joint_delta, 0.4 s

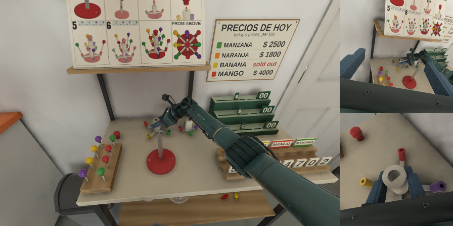R joints 62 1 -40 33 -101 60 -64, 671 21 46, 25 73 -63, 95 -33 0, 33. L joints 25 67 58 137 -76 93 28, 287 323 466, 89 -38 -23, -38 -92 5, 110. Torso joints 374. Base. Head -5 35. Camera 117 -7 499, 81 -7 -58, -8 -100 0

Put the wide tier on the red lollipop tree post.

R430565470746366460786491 L500499501501500501500500 B500500500
